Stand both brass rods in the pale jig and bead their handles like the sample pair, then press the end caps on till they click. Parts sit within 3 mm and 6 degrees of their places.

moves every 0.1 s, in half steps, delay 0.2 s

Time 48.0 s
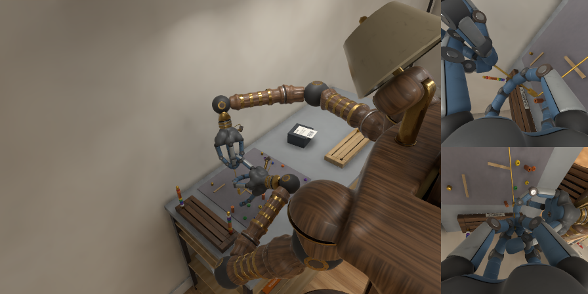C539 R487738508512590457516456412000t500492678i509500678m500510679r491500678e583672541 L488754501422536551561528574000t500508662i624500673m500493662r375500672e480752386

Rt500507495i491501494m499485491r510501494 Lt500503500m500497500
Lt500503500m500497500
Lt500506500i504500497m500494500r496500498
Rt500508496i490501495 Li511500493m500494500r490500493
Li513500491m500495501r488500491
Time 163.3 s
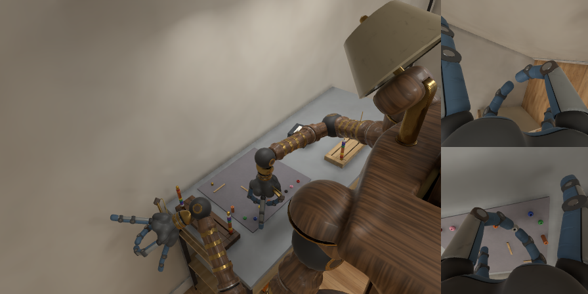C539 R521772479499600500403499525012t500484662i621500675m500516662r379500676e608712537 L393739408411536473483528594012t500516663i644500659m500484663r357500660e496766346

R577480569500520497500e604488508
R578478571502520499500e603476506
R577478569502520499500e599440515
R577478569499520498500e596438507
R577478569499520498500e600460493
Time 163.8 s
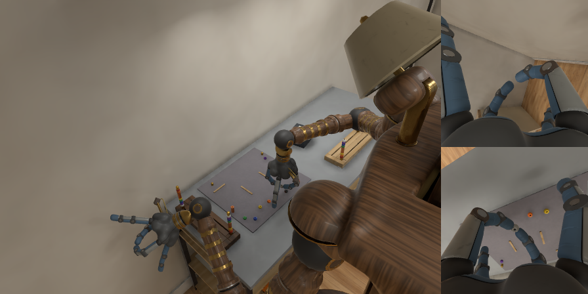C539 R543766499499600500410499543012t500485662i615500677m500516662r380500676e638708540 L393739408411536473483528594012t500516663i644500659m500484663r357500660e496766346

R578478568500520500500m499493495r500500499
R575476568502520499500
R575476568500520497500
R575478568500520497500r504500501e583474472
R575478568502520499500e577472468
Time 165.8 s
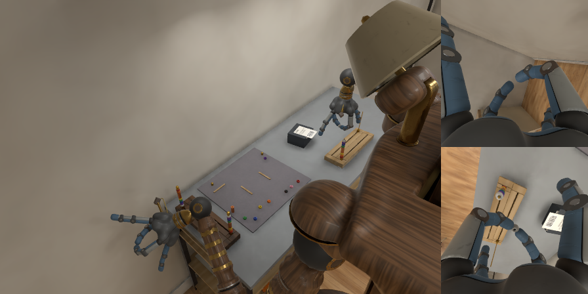C539 R629745576499600499466501594012t500484662i615500677m500516662r384500676e710682510 L394738409411536473483528594012t500516663i644500659m500484663r357500660e496766346

R577498569503520497500e498492504
R578496568503520497500e493490511
R577498566502520499500e490490513
R575498568502520499500e485492517
R571498566503520497500e480492524
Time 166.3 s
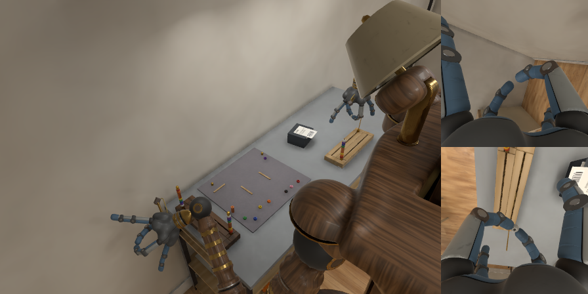C539 R651745596499600499485501599012t500484662i615500677m500516662r384500676e710679511 L394738409411536473483528594012t500516663i644500659m500484663r357500660e496766346

R565498561503518497500e481492521
R551496546503514497500e481494521
R533496528503508497500e487494513
R514498511
hold
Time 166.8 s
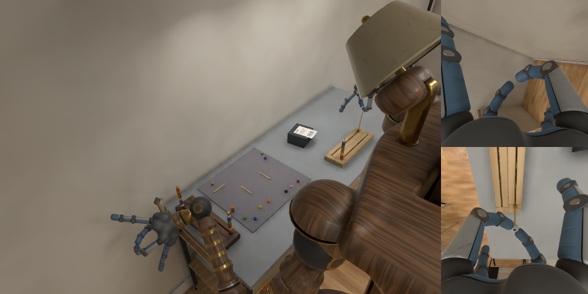C539 R670745613499600499502501600012t500484662i615500677m500516662r384500676e706677516 L394738409411536473483528594012t500516663i644500659m500484663r357500660e496766346

hold
R500496497
hold
hold
hold
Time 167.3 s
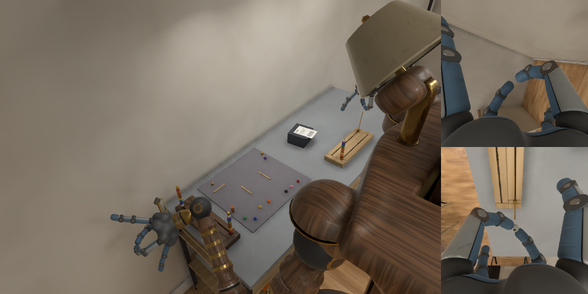C539 R672745615500600500503500600012t500484662i615500677m500516662r384500676e705677516 L394738409411536473483528594012t500516663i644500659m500484663r357500660e496766346

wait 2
R499510496
R497524497
R497528497
R497524497
R499518496
R500512497
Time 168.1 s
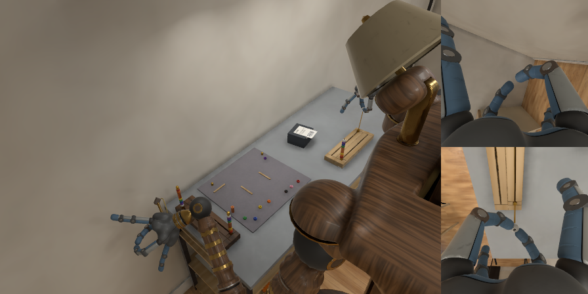C539 R672749615500600500503500600012t500484662i615500677m500516662r384500676e705679516 L394738409411536473483528594012t500516663i644500659m500484663r357500660e496766346

R500504497
hold
hold
hold
hold
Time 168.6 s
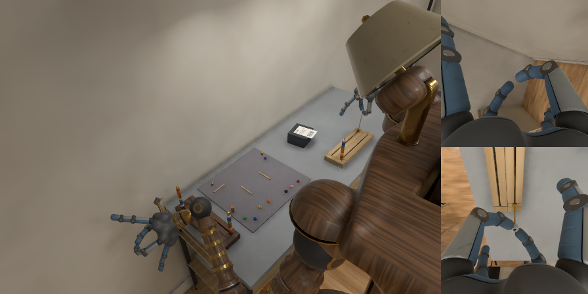C539 R672753615500600500503500600012t500484662i615500677m500516662r384500676e705681516 L394738409411536473483528594012t500516663i644500659m500484663r357500660e496766346

R498496494
hold
hold
hold
R500514497
R500532497e494512502
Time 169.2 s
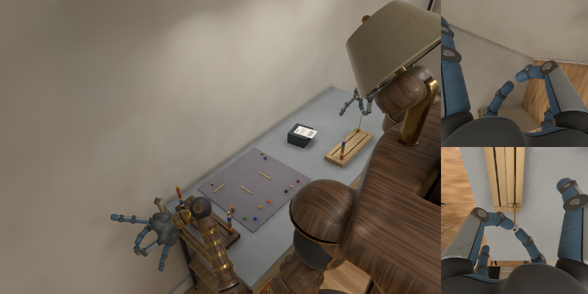C539 R671753615500600500503500600012t500484662i615500677m500516662r384500676e705681516 L394738409411536473483528594012t500516663i644500659m500484663r357500660e496766346

R500550497
R499562496
R497568497t500504498m501493495r500500501
R499564498
R500550497e488522502
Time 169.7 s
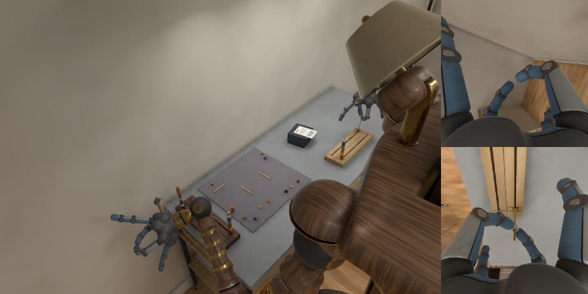C539 R672764615500600500503500600012t500485662i615500677m500516662r384500676e704687516 L394738409411536473483528594012t500516663i644500659m500484663r357500660e496766346

R499534496e493512503
R499514496
hold
hold
hold
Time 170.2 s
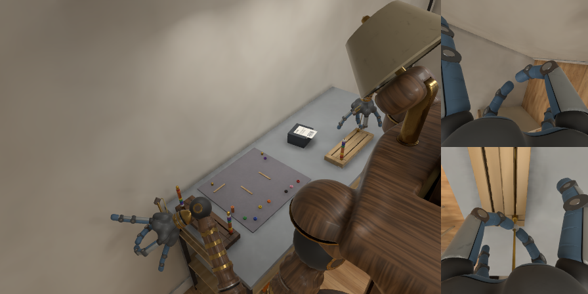C539 R671776615500600500503500600012t500484662i615500677m501516662r384500677e701692516 L394739409411536473483528594012t500516663i644500659m500484663r357500660e496766346

Rt500503498m500495497
Rt500501499m500498499
Rt500499500m500501500
Rt500498500
Rt500498500m500502499
R500498497t500497500
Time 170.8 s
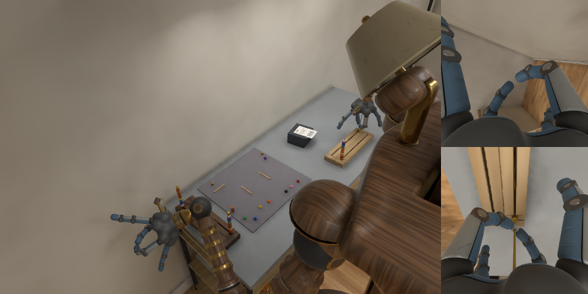C539 R671776615500600500503500600014t500484663i615500677m500517663r384500677e702692516 L394738409411536473483528594012t500516663i644500659m500484663r357500660e495766346

Rt500496500i502500499m500504500r498500499
Ri511500495m500503501r489500494
Ri516500491r483500491
Ri521500488r481500489
R500494497i519500487r484500489
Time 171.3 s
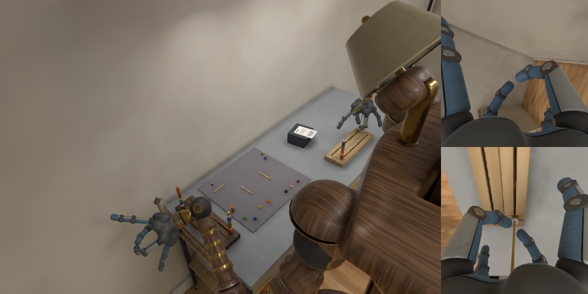C539 R671776615500600500503500600022t500479663i618500675m500520662r382500676e701692516 L394738409411536473483528594012t500516663i644500659m500484663r357500660e495766346

R500476497i514500490r490500492
R500454497i508500493
R500428497m500501500
R499408496i502500498e508456507
R500396497i502500499e508446507
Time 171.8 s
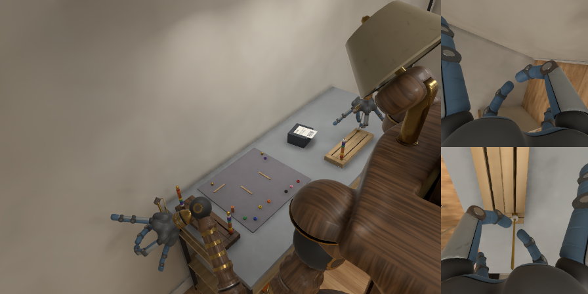C539 R671771615500600500503500600023t500479663i643500660m500521663r363500665e703690515 L394738409411536473483528594012t500516663i644500659m500484663r357500660e495766346

R493398495e503450510
R470410488498496501500e497460513
R441430481498488501500e493468513
R419460476500482500500e487482516
R404484470500480500500e481498518
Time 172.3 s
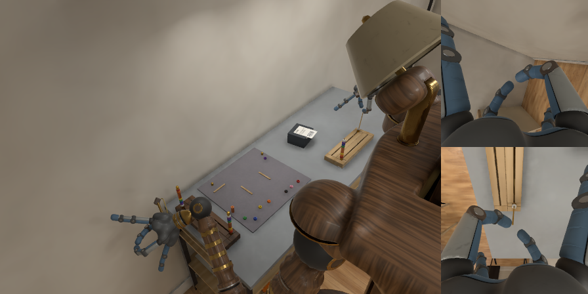C539 R669746614500600500502500600024t500479663i646500657m500522663r363500665e705678516 L394738409411536473483528594012t500516663i644500659m500484663r357500660e496766346

R398494470498480501500e473504524
R398496470498480501500e470502527
R400496468500480500500
R398494467500480500500
R398494467498480501500
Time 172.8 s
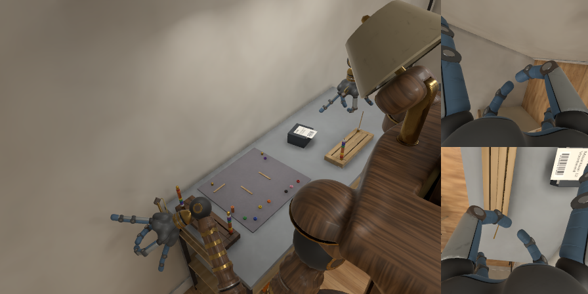C539 R642740607500600500484500599024t500479663i646500657m500522663r363500665e701676521 L393739409411536473483528594012t500516663i644500659m500484663r357500660e496766346

R400496468498480501500e457502532
R399496471500480503500e455494534
R398494470500478503500
R398494467500478500500
R400494468500480500500
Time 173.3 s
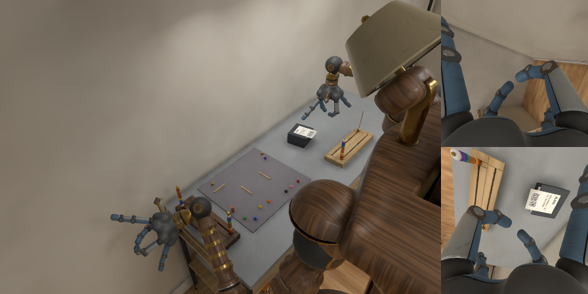C539 R614740600500600500465500594024t500479663i646500657m500522663r363500665e691676529 L394739409411536473483528594012t500516663i644500659m500484663r357500660e496766346

R400496468498480501500e440496534
R400498468500480503500
R401502470501480502500
R401508470500480500500
R402520469500480500500e426508526
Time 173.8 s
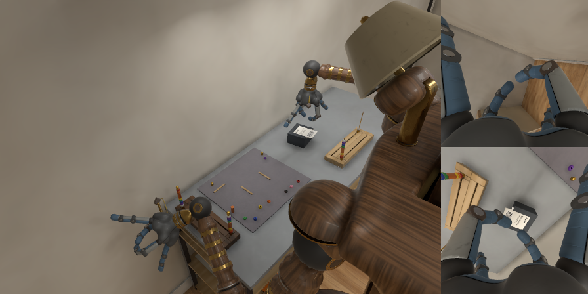C539 R586739592500600500447500585024t500479663i646500657m500522663r363500665e675676538 L393738409411536473483528594012t500516663i644500659m500484663r357500660e495766346

R406534470501482502500e430514521
R416550473501484502500e429528517
R423562475501484502500e430534513
R430570477501484502500e437536508
R433576477501486502500e437538505
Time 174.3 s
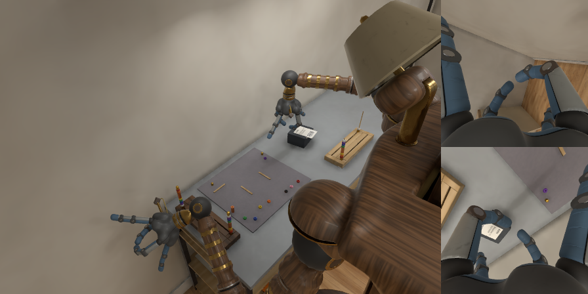C539 R559748584500600500432500574024t500479663i646500657m500522663r363500665e656680545 L393739409411536473483528594012t500516663i644500659m500484663r357500660e496766346

R434576479501488502500
R435576478501488502500
R437572479501488502500
R444566481501488502500e438530496
R457550486501490502500
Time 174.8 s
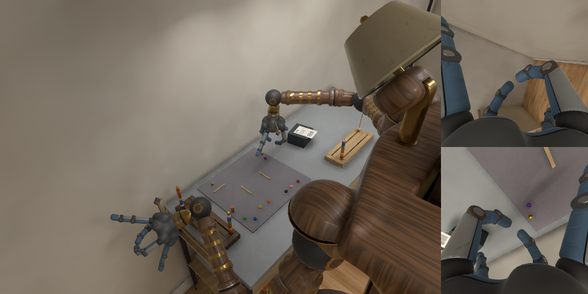C539 R540769579500600499423501564024t500479663i646500657m500522663r363500665e638690546 L393738409411536473483528594012t500516663i644500659m500484663r357500660e496766346

R474532490501494502500
R489514493
R496502495
hold
hold
